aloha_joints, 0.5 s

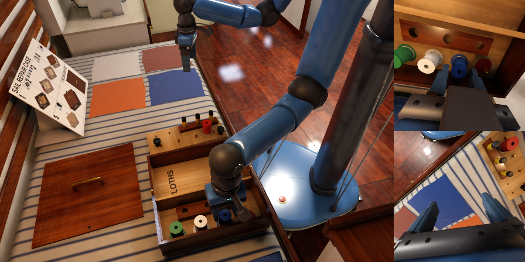R joints -26 26 86 0 -112 26, 532 4 936, 0 0 -100, 0 100 0, 94. L joints 55 8 87 0 -95 -119, 317 551 800, 0 0 -100, -90 -43 0, 45. Torso joints 721. Base. Camera 271 922 1484, 19 -69 -70, -98 -21 -7
[0.955, 0.147, 1.515, -0.002, -1.659, -2.081, 0.48, -0.452, 0.457, 1.496, 0.000, -1.953, 0.451, 1.00, 0.721, 0.000, 0.000, 0.000]

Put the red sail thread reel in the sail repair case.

[0.816, 0.050, 1.782, -0.002, -1.829, -1.943, 0.48, -0.452, 0.458, 1.496, 0.000, -1.953, 0.452, 1.00, 0.721, 0.000, 0.000, 0.000]
